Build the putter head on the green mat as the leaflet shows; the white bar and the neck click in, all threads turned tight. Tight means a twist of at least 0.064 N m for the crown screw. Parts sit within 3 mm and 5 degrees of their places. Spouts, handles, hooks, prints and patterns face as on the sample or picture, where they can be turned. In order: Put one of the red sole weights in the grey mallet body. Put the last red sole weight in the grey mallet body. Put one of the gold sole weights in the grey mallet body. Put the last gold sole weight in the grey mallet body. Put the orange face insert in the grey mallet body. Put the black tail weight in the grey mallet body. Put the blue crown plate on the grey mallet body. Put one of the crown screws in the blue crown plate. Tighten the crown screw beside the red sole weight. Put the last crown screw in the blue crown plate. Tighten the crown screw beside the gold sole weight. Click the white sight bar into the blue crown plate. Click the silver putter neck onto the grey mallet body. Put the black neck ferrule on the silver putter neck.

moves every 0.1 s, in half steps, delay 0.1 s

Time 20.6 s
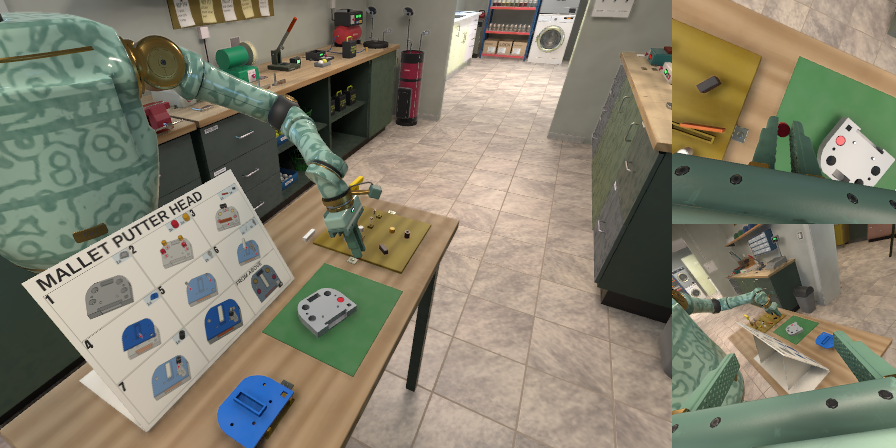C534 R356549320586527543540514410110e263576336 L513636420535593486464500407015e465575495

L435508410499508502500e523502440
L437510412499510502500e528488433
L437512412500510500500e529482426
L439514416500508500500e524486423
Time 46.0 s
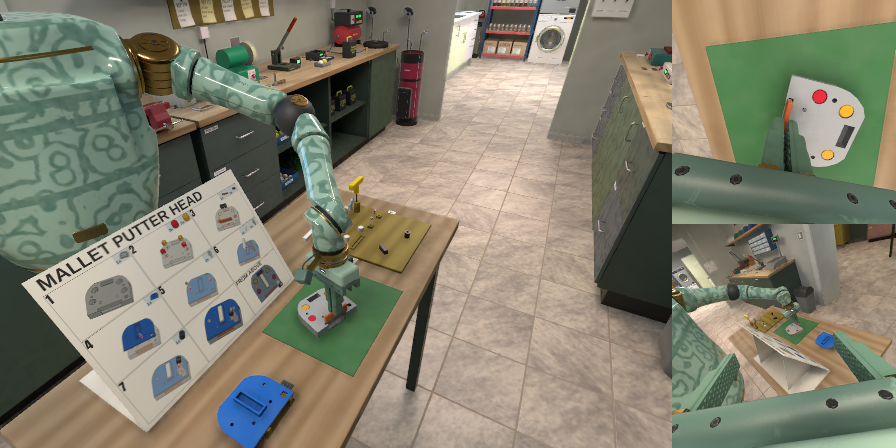C534 R356549320586527543540514410110e263576336 L500646386506599489434512574004e477565456

L499508502503500500500
L499508502
L500504500
L500502503
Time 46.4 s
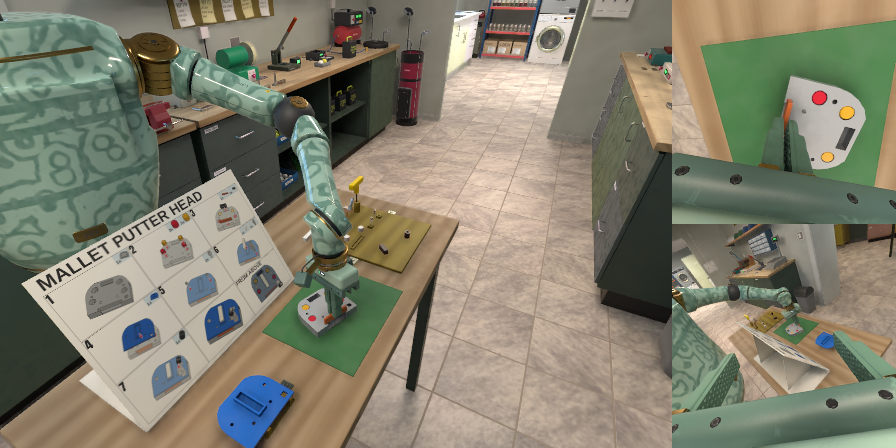C534 R356549320586527543540514410110e263576336 L500648386506599490434511574004e477566455

hold
L501502506
L501502506
L499504504506500502500
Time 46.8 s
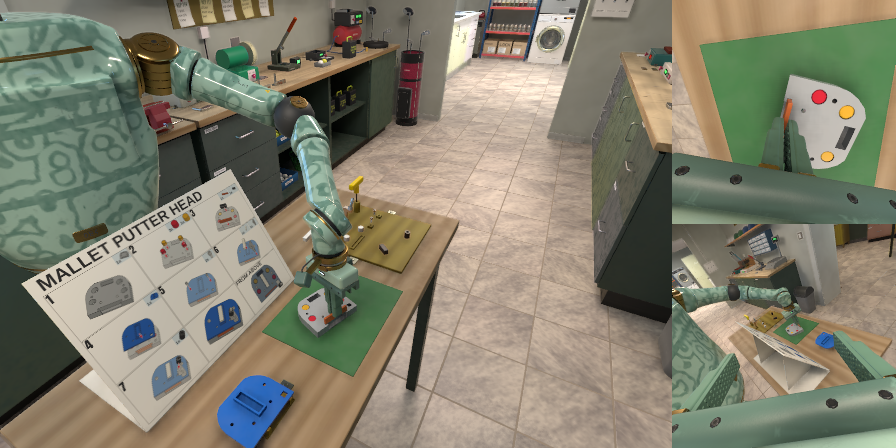C534 R356549320586527543540514410110e263576336 L500648387506599490434511574004e477566456

L500502500511500506500
L498502499514500505500
L500500497514500505500
hold
